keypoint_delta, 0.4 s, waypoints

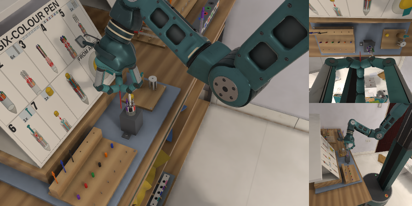R -86 553 569, 0 100 1, 81 -1 58, 1, tips 0 -8 136, 8 4 136, -8 4 136. Base. Camera 760, 0 73 69, 100 0 0

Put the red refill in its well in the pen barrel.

R502498503506500503498500497t500507494i489494490m511494490 B500500500
